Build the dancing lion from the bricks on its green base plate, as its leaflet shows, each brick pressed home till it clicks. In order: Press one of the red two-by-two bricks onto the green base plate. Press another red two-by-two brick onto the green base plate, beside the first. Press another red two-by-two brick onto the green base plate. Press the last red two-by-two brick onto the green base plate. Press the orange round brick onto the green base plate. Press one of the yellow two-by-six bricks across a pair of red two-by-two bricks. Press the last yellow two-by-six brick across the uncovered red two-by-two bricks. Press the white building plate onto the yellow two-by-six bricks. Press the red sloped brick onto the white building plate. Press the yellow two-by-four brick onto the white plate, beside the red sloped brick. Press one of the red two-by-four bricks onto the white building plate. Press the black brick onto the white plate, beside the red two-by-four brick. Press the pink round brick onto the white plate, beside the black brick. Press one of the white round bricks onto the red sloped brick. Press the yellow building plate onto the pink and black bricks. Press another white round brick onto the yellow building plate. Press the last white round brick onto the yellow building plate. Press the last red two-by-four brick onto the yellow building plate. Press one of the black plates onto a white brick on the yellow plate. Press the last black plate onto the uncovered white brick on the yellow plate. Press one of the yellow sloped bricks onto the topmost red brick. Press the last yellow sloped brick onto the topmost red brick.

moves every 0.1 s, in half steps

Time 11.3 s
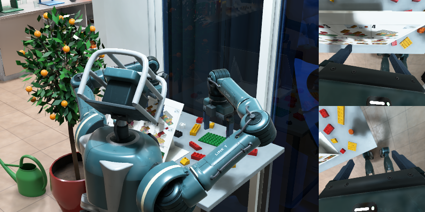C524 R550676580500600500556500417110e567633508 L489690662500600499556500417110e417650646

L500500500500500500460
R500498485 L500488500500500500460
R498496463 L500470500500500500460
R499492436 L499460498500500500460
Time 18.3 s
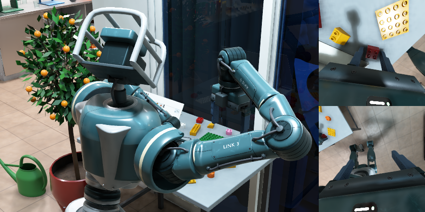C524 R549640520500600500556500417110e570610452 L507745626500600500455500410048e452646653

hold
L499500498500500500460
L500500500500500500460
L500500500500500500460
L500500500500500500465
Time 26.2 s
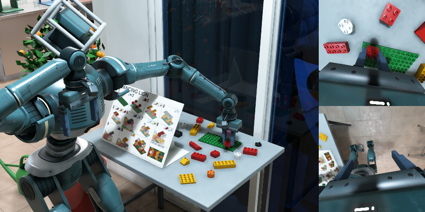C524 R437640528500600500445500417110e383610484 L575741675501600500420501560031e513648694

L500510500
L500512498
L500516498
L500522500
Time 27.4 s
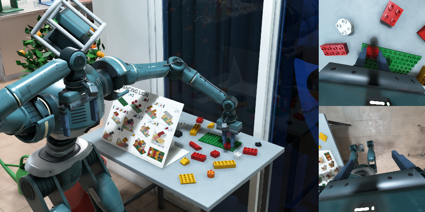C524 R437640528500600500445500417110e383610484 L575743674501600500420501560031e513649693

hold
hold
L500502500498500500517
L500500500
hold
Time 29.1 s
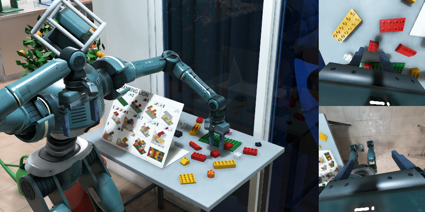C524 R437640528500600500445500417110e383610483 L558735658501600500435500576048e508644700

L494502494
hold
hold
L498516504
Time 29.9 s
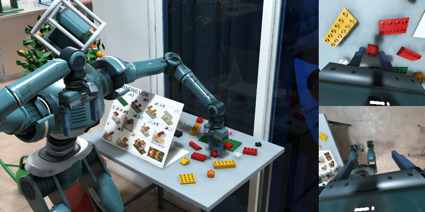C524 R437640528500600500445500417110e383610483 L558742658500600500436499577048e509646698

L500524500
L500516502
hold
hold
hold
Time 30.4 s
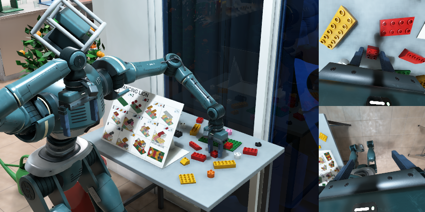C524 R437640528500600500445500417110e383610483 L558745658500600500435500576048e510647697

L500500500500500500460
L500500500500500500460
L500500500500500500460
L500500500500500500465
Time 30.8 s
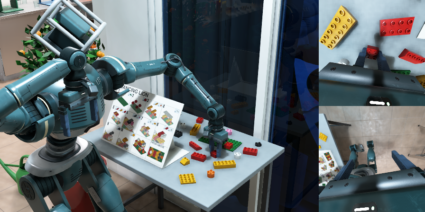C524 R437640528500600500445500417110e383610483 L558745658500600500435500576031e510647697

hold
hold
L500486500
L500464500
L513450513500496500500
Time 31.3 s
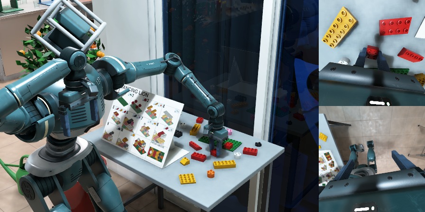C524 R437640528500600500445500417110e383610483 L558742658501600500435500576031e509646699

L536452540500490502500
L557464561500486502500
L569478573500484500500e512494489
L574490577500484500500
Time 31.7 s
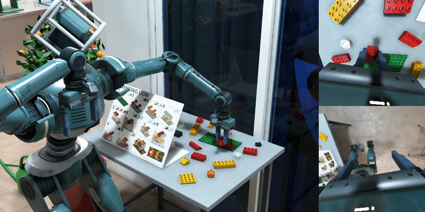C524 R437640529500600500445500417110e383610483 L568734669500600500429500570031e509645699

L576494577500484500500
L567504569500486500500
L557514559500488498500
L542524544502492498500
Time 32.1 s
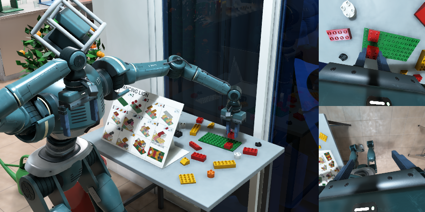C524 R437640528500600500445500417110e383610484 L582735684499600499422500563031e514648691

L523530525502494498500
L508526508
L502514502
hold
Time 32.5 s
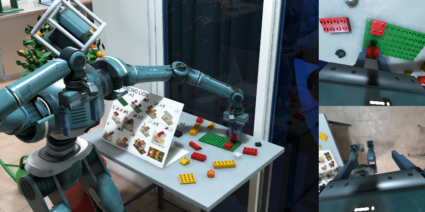C524 R437640528500600500445500417110e383610484 L585740687500600500420500561031e517653686

hold
hold
L500504500
L500510500
L500512500
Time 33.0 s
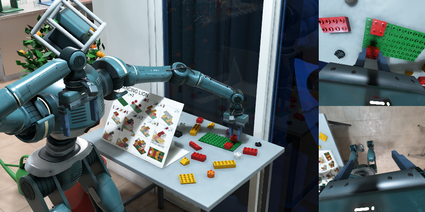C524 R437640528500600500445500417110e383610484 L585741687500600500420500560031e517654685

L500512500
L500512498
L500512498
L500516500
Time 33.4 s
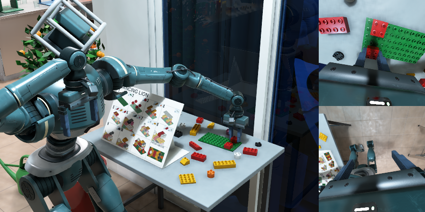C524 R437640528500600500445500417110e383610484 L585743687500600500420500560031e517655684

L500522502
L500530502
L500536500
L500538500498502500500
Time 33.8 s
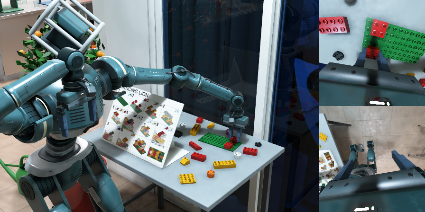C524 R436640528501600500445500417110e383610483 L585743687501600501420500560031e518657682

L500536500
L500526502
L500514502
L500512502
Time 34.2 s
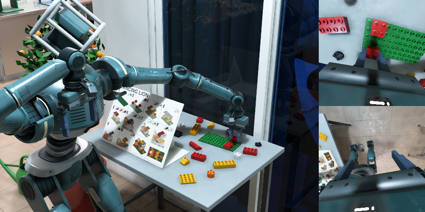C524 R437640528500600500445500417110e383610483 L585743687501600500420500560031e518656683

hold
hold
hold
L498502500
L498492500e500484508
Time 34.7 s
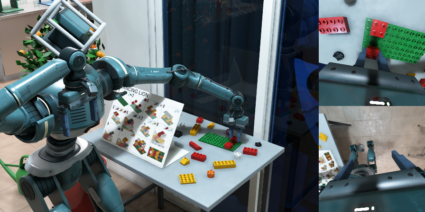C524 R437640528500600500445500417110e383610484 L585743687501600500421501561031e517656684

L498490500
hold
hold
hold
L502502502
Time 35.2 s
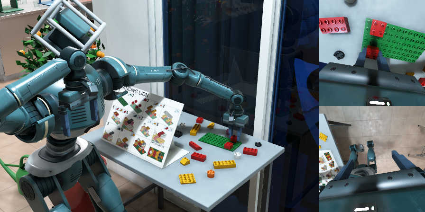C524 R437640528500600500445500417110e383610484 L585742687501600500421501561031e517654685

L502504502
L502508500
L502510500
L500516500500500498500
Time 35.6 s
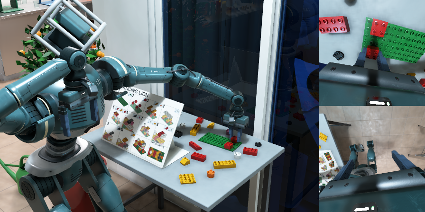C524 R437640528500600500445500417110e383610484 L585743687500600500421501561031e518655683

L500522500
L500526500
L500528500
hold
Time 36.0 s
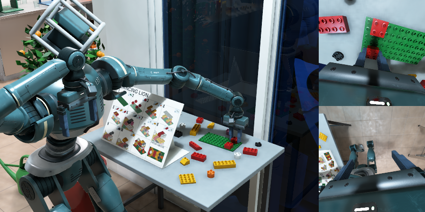C524 R437640528500600500445500417110e383610483 L586744687501600500420501560031e518657682

hold
L500516500
L500506500
L500504500
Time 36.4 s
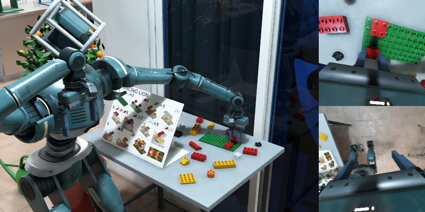C524 R437640528500600500445500417110e383610483 L586744687501600500420501560031e518656683

hold
hold
L500502500500500500517
L500500500
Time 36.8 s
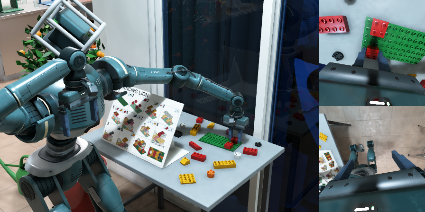C524 R437640528500600500445500417110e383610484 L586744687501600500420501560039e518656683

L500498500
hold
L500496500
L500494500
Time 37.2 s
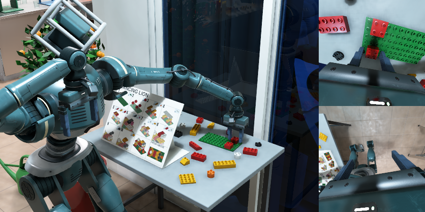C524 R437640528500600500445500417110e383610484 L586743687501600500420501561048e517656683

L498478502500496500500
L494462508500490500500
L479456531500468500500
L464466556498446500500
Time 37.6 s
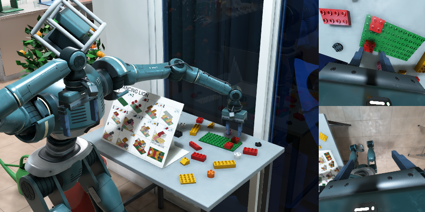C524 R437640528500600500445500417110e383610484 L583736691501600500412501547048e515650690

L453480574498436502500
L450492578500434502500e459480556
L449498576500434502500
L449500576498434500500
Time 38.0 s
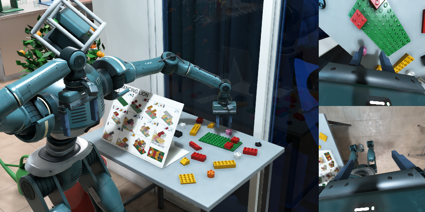C524 R437640528500600500445500417110e383610483 L573734707501600500400501501048e506646702

L450502578498434500500
L450502578500434502500
L449500576500434502500
L449500576500434500500
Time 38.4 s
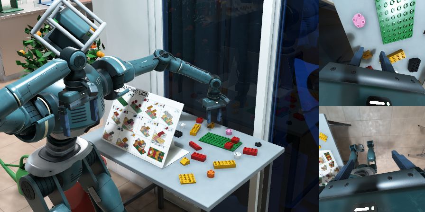C524 R437640528500600500445500417110e383610483 L562734724500600500411501455048e497645710

L450502578500434500500
L451502576498434502500
L453502574498438502500
L457504568500442500500e477502513
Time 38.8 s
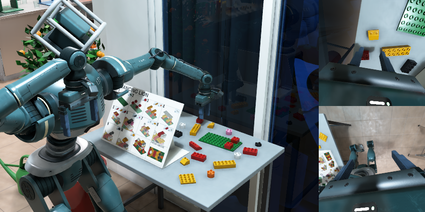C524 R437640528500600500445500417110e383610483 L552734740500600500441500420048e491644715

L466506554500454500500
L478508537500466500500
L487506521500482500500
hold
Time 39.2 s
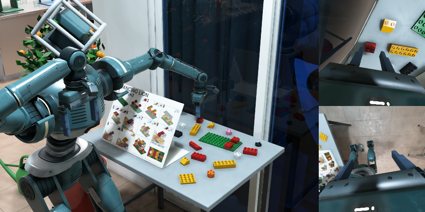C524 R437640528500600500445500417110e383611484 L548735746500600500459500409048e489645716

hold
hold
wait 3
L500500498
hold
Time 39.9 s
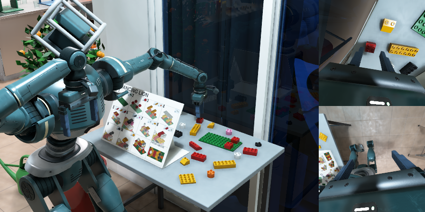C524 R437640528500600500445500417110e383611484 L548735746500600500459500409048e489645716

hold
hold
L502516506
L504528510500498500500
L506532508
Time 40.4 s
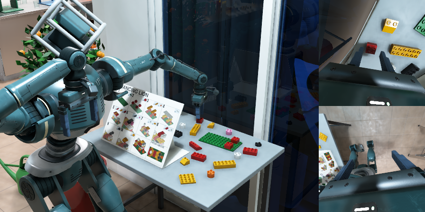C524 R437640528500600500445500417110e383611484 L548738747500600500459500409048e492646714

L502528504
L500526502
L500524500
L502516500
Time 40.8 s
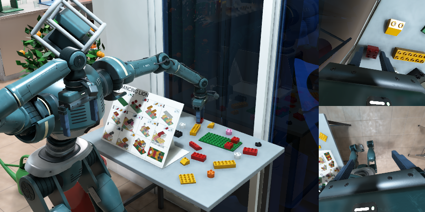C524 R437640528500600500445500417110e383611484 L548744748500600500460500408048e497649710

hold
hold
hold
L500500500500500500460
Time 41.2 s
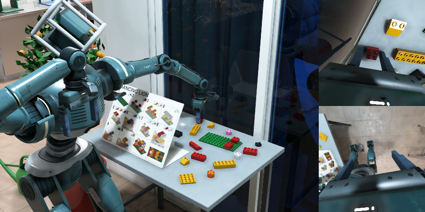C524 R437640528500600500445500417110e383611484 L548745748500600500460500408048e498650709

L500500500500500500460
L500500500500500500460
L500500500500500500462
hold
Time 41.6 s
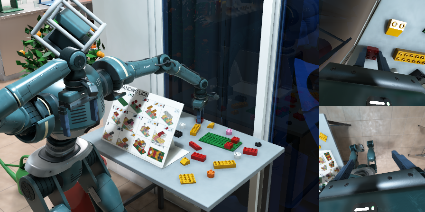C524 R437640528500600500445500417110e383611484 L548745748500600500460500408031e498650709

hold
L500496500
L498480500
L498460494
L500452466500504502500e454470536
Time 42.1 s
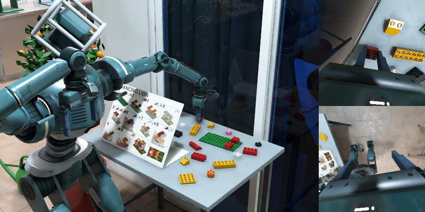C524 R438640528500600500445500417110e383611484 L548742748500600500460500409031e494647713

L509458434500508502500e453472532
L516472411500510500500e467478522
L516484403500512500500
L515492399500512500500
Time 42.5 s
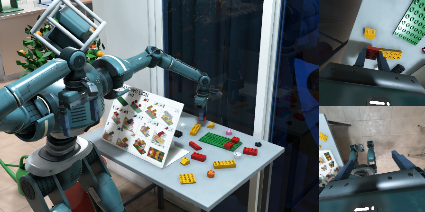C524 R437640528500600500445500417110e383610483 L551734731500600500453500412032e487643717

L515496397500512500500
L515498395500512500500
L515498395500512500500
L515500397500510500500
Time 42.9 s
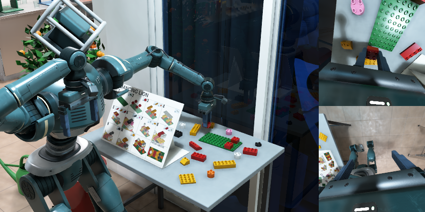C524 R437640528500600500445500417110e383610483 L554733709500600501446501416031e489642716

L516504403500510500500
L514514415498510500500
L511522431498508500500
L506528458e521516483
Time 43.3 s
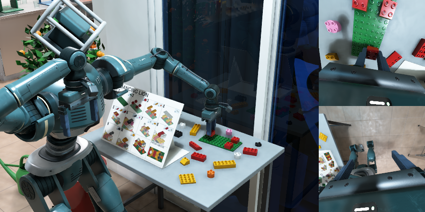C524 R437640528500600500445500417110e383610483 L557736691500600500440500420031e495644712

L501528482500502500500
L500518498500502500500
L500506500
L500502500
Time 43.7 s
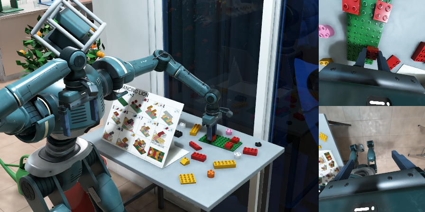C524 R437640528500600500445500417110e383610484 L557740689500600500439500420031e497646711

hold
hold
L500502500
L500504500
L500508500
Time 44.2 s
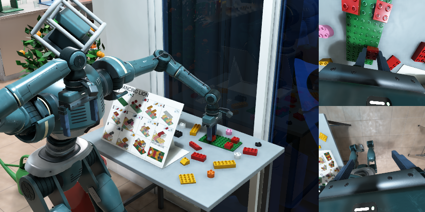C524 R437640528500600500445500417110e383610484 L557740689500600500439500420031e497646710

L500510500
L500510500
L500510500
L500516500
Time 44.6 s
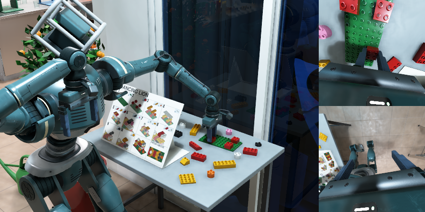C524 R437640528500600500445500417110e383610484 L557742689500600500439500420031e498646710

L500522500
L502528500
L502530500
hold
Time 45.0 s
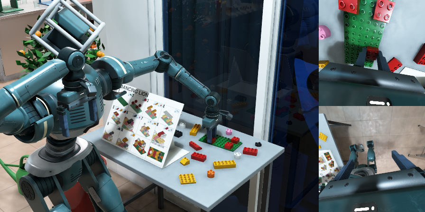C524 R437640528500600500445500417110e383610483 L557743689500600500440500420031e499647709

hold
L500518500
L500508500
L500506500
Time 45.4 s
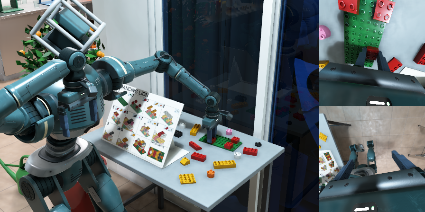C524 R437640528500600500445500417110e383611484 L557743689500600500440500420031e498647709

hold
hold
hold
L500502500500500500517
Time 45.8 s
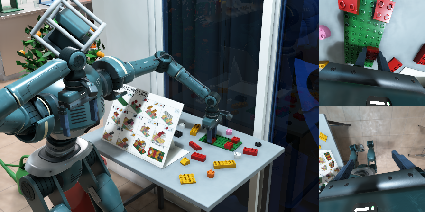C524 R437640528500600500445500417110e383610484 L557743689500600500440500420031e498647709

L500498500
hold
L502496500
hold
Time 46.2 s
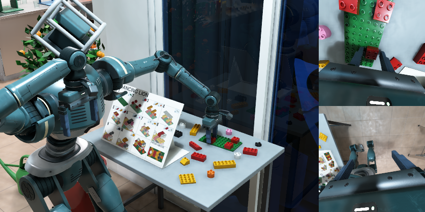C524 R437640528500600500445500417110e383610484 L557743689500600500440500420048e498646710

L500494500
L498478502502500502500
L492462508
L474458537502502502500
